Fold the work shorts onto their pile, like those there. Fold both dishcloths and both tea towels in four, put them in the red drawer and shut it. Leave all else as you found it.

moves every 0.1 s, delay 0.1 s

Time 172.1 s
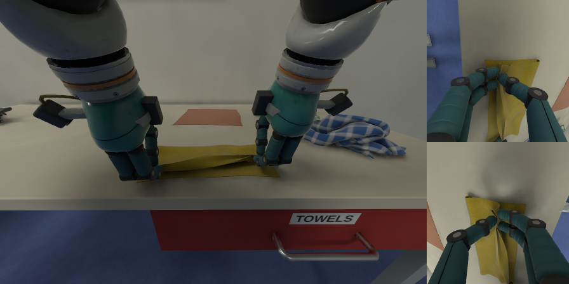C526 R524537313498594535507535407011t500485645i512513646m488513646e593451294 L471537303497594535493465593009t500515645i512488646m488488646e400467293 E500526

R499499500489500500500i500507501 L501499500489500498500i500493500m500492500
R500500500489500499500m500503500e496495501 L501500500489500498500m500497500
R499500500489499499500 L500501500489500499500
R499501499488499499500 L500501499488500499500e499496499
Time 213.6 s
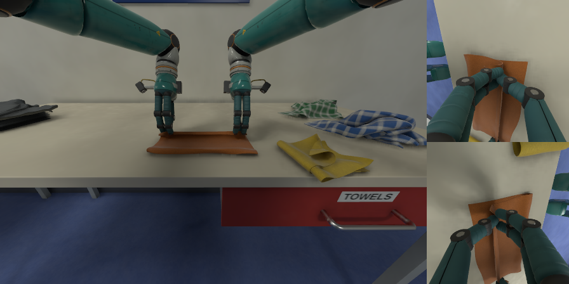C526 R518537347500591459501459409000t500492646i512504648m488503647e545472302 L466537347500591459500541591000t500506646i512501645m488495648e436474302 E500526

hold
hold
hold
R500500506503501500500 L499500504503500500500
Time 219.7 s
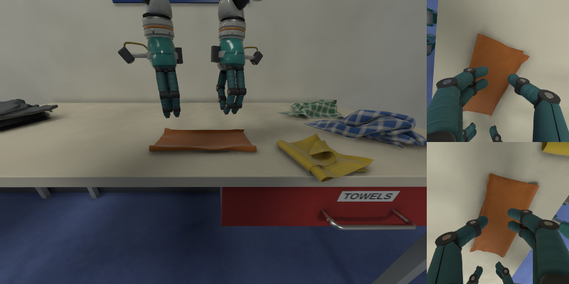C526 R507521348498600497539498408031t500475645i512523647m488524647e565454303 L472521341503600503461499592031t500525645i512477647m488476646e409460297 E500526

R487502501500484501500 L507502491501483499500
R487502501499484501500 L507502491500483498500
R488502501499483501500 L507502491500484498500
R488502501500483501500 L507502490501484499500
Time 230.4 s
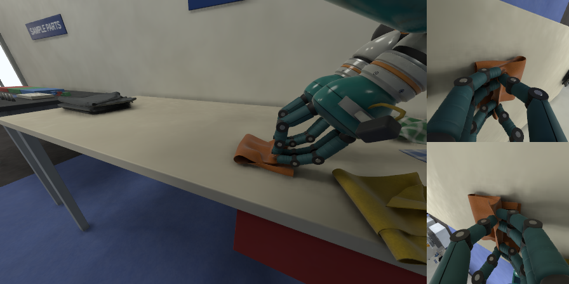C526 R541536328444581516573557462000t500491647i512505647m488505648e624466269 L533536309450581531423442528000t500510645i512497646m488497646e490467286 E500526

L501503499500500500500
R501499502 L500501499
hold
hold
R505499501 L504501497
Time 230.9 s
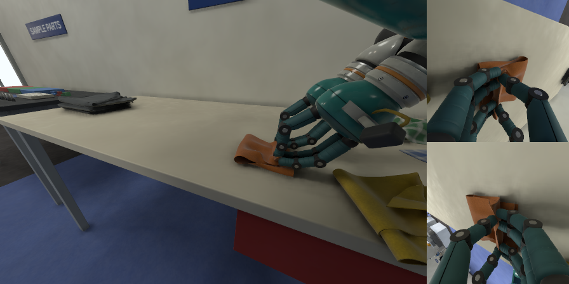C526 R541537328444581516572557462000t500491647i512505647m488505648e624466269 L533536309450581531423442528000t500510645i512497646m488497647e490468286 E500526

R508499499 L507501496
hold
hold
R501499502
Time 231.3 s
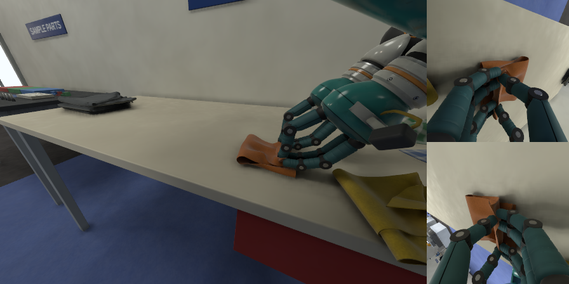C526 R543537327444581516572557462000t500491647i512505647m488505648e625466267 L535536308450581531423442527000t500510645i512497646m488497647e492468284 E500526

hold
Rt500513494 L500500499499500499500
R501498502498500496500t500507496i500496497m500495497 L500499499498500496500t500496497i500501498m500501498
R501498502497499492500t500496498i500507499m500507498 L500499499496501492500t500505500i500490500m500490500
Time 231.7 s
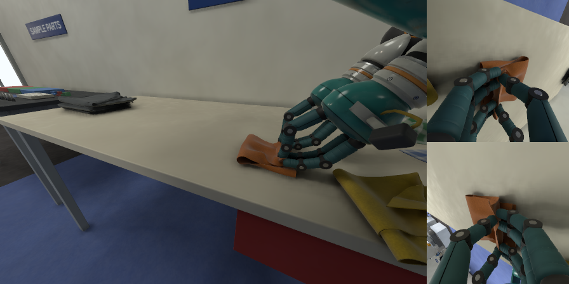C526 R543537327444582515573557461000t500491647i512505647m488505648e625465268 L535536308451582531423443528000t500510645i512497646m488497646e491468286 E500526

R501498502496499490500t500488499i500515499m500515499 L500499499495501489500t500512500i500483500m500483500
R501498501495499489500t500486500i500516500m500516500 L500499500495501489500t500513501i500483501m500483500
R500499500495499489500t500490500i500511500m500511500 L500499500495501490500t500508501i500489501m500489501
R500500500496499489500t500496500i500504500m500504500 L501500500495501490500m500496500
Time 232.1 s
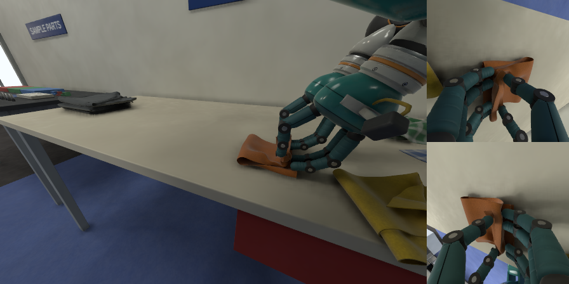C526 R544536327455589510580544460019t500481646i512517646m488517647e622464272 L535536308463589526416456532019t500520645i512483646m488483646e484466290 E500526

R501500500496499490500 L501500500495501489500i500499500m500499500
R502500499495499490500 L501501500495501489500
R502501499495499490500 L502501499495501490500
R502501499496499490500 L502501499496501491500
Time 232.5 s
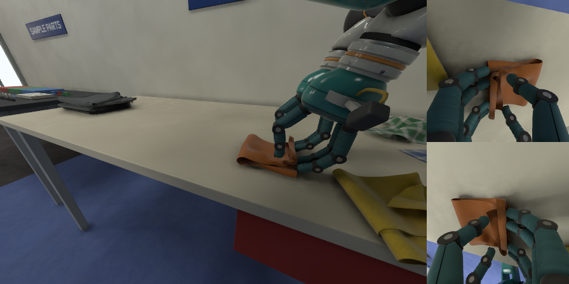C526 R545536327470595503586528459027t500477646i512521646m488521647e617463278 L536536307478596520411472536027t500523646i512479647m488479646e475467295 E500526

R501501499498499494500 L502501500498501494500
L501500500499500498500
hold
hold
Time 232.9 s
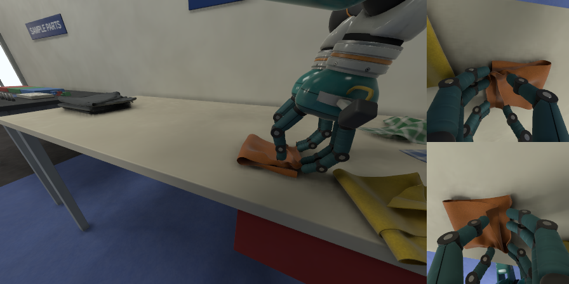C526 R546537327479598499589519459027t500477646i512521646m488521647e614462281 L537536307487598516409482538027t500523646i512479647m488479646e471468297 E500526

R505500497498500497500e498495501 L505501498499501498500
R511500495497499494500 L510501495498501495500
R515499494497499492500 L515500493496501491500
R517500492496499490500 L517500493495501489500
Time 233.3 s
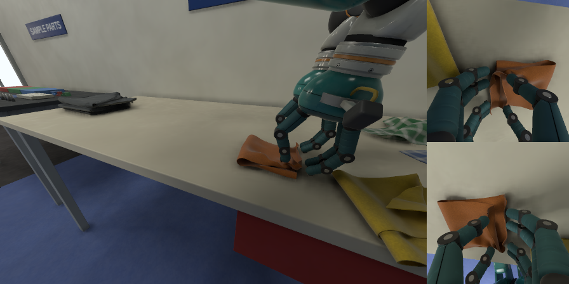C526 R549537325485599496590512459027t500477646i512521646m488521647e613461281 L540537305493599514409488539027t500523646i512479647m488479646e470469297 E500526

R514495494496499491500 L514495494496501491500
R511491495497499494500 L511490495498501495500
R507485497 L506485497499500498500
R502481499 L503481499
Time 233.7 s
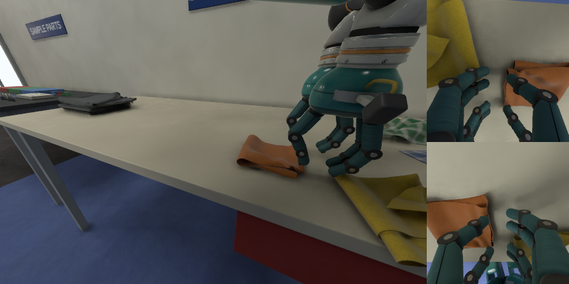C526 R555534322496600491592500460027t500477646i512521646m488521647e613458281 L546534303504600509409499541027t500523646i512479647m488479646e470469297 E500526

R497482501 L498481501
R493483503 L493484503
R489484504 L489485505
R485486506 L486485507
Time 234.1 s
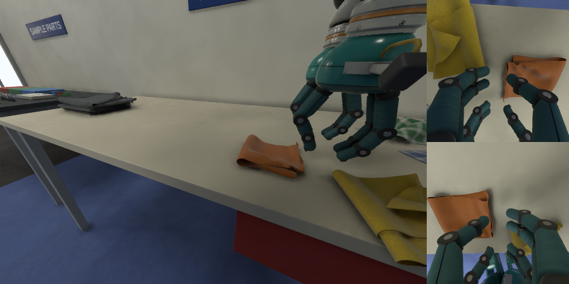C526 R554527323496600491592500460027t500477646i512521646m488521647e613455281 L545527303504600509408500540027t500523646i512479647m488479646e468466298 E500526

R481487508 L481486508
R479488510 L478488509
R481491509 L481492508
R486495506 L486496506
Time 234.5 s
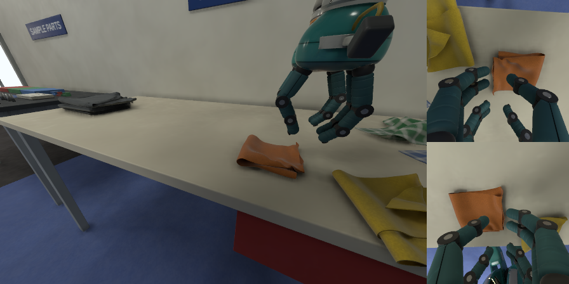C526 R546521326496600491592500460027t500477646i512521646m488521647e607454286 L537520307504599509408500540027t500523646i512479647m488479646e460462301 E500526

R493498502 L493498503
hold
R500500500
hold
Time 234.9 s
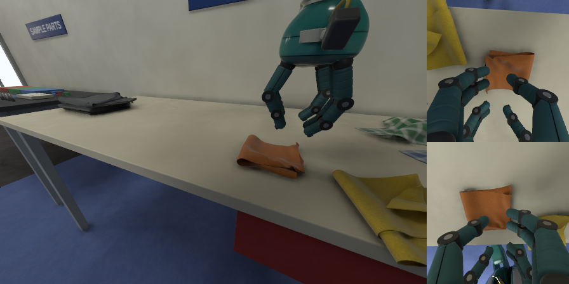C526 R542520328496600491592500460027t500477646i512521646m488521647e604454288 L533519308504600509408500540027t500523646i512479647m488479646e456462301 E500526

R500500500500501500500t500498500i500503500m500503500 L499500501500501500500t500502500i500497500m500497500
R499497502500504499500 L493497504500504500500
R497494503500507499500i500502500m500502500e496493502 L486494508500507500500m500498500
R494491505500511499500 L476491513499511501500
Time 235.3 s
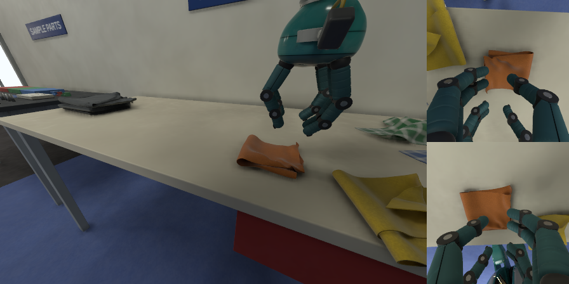C526 R542519328496600491590500457030t500476646i512523646m488523647e603454288 L532519309504600509410500543030t500524646i512477647m488477646e455461302 E500526

R494488507501515499500 L470489516499515501500
R493486508501517499500 L467487517499517501500
R493487507500517499500 L467488517499517502500
R493488507500517499500 L468488517499516502500
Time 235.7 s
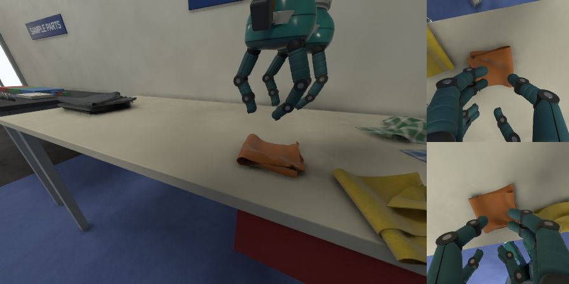C526 R539513331496600493577499437031t500475646i512524646m488524647e600449290 L518513317505600507423499563031t500525646i512476647m488476647e440459303 E500526

R493488508501517499500 L467488517499517502500
R493488507501516499500 L467488518499517502500
R493487507501516498500 L467487518499516502500
R493487507501517498500 L467487517499516502500
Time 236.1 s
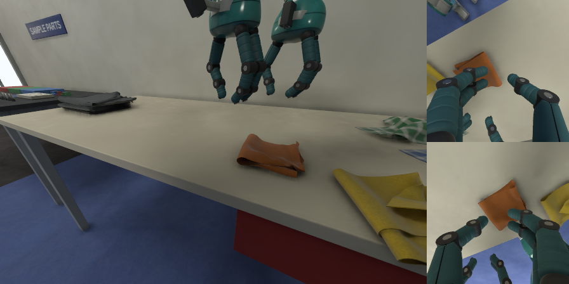C526 R536508334496600495561499421031t500475646i512524646m488524647e597447291 L505508323504600505439499579031t500525646i512476647m488476647e431457303 E500526

R493487508501517499500 L467487518499517502500
R493487508500516499500 L468487518499517501500
R493488507500516499500 L468487517499517501500
R493487507501517499500 L467488517499517502500
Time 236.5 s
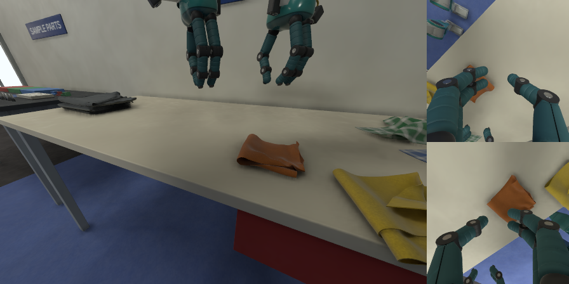C526 R533502338497600497539498408031t500475646i512524646m488524647e593444293 L491502331503600503461499592031t500525646i512476647m488476647e421455301 E500526

R493487507501517499500 L467488517499517502500
R493487508501517499500 L468487518499517502500
R494488507501516498500 L469488517499516502500
R495491505501512499500 L476491513500512501500
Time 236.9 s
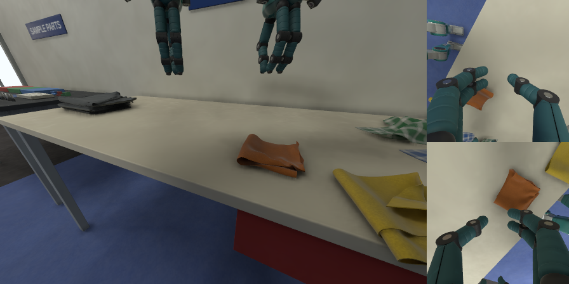C526 R530496342499600499510499401031t500475646i512524646m488524647e587440294 L474496340501600500489500599031t500525646i512476647m488476647e413452298 E500526

R497494504500508499500e495493499 L484494508500508501500
R499497502 L493497504500504501500
R499499501500501500500
R500501500
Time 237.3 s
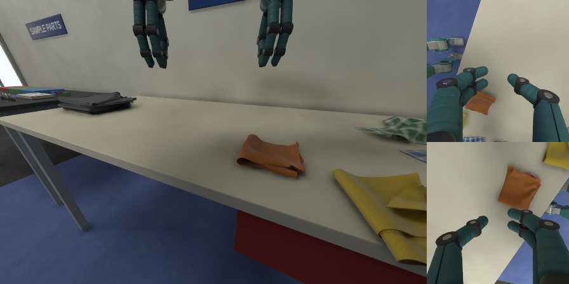C526 R529494343500600500500500400031t500475646i512524646m488524647e585439295 L469494343500600500500500600031t500525646i512476647m488476647e412451297 E500526

hold
hold
B500498499
B499495497
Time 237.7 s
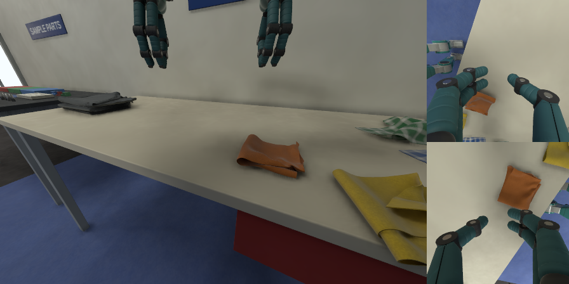C526 R529494343500600500500500400031t500475646i512524646m488524647e585439295 L469494343500600500500500600031t500525646i512476647m488476647e412451297 E500526

B499492494
B498488492
B498484490
B498481488
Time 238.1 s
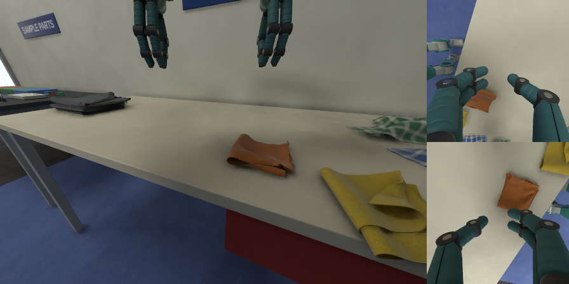C526 R529494343500600500500500400031t500475646i512524646m488524647e585439295 L469494343500600500500500600031t500525646i512476647m488476647e412451297 E500526

B497479486
B496476484
B496473483
B496471481
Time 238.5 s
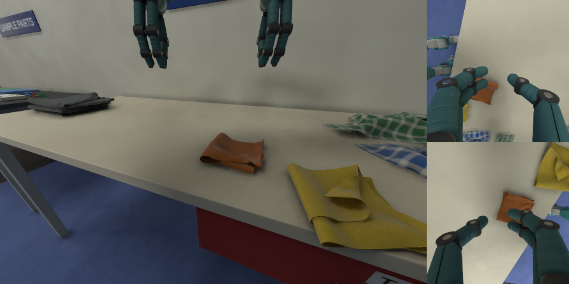C526 R529494343500600500500500400031t500475646i512524646m488524647e585439295 L469494343500600500500500600031t500525646i512476647m488476647e412451297 E500526

B495469480
R500500500 B495467478
B495465477
B495464477
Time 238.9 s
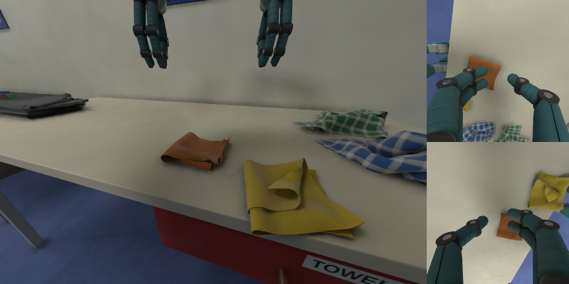C526 R529494343500600500500500400031t500475646i512524646m488524647e582439296 L469494343500600500500500600031t500525646i512476647m488476647e409451297 E500526

B494463476
B494462475
B494462475
B494462476
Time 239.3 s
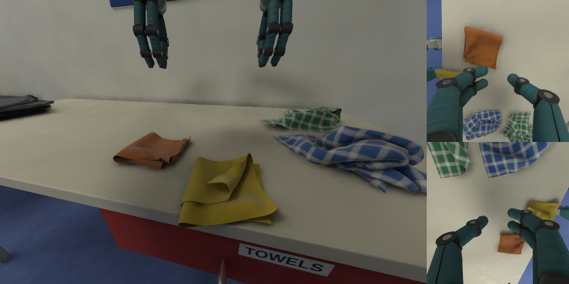C526 R529494343500600500500500400031t500475646i512524646m488524647e582439296 L469494343500600500500500600031t500525646i512476647m488476647e409451296 E500526

B494463476
B495464476
B495464477
B495465478
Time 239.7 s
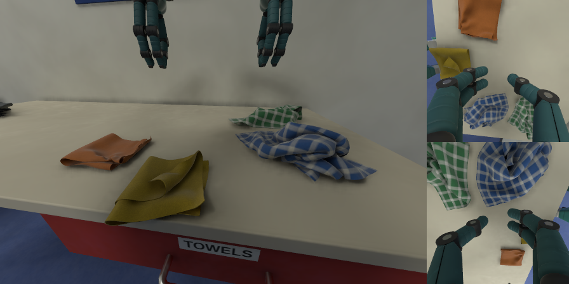C526 R529494343500600500500500400031t500475646i512524646m488524647e582439296 L469494343500600500500500600031t500525646i512476647m488476647e409451297 E500526

B495468479
B495470480
B496471481
B496473483
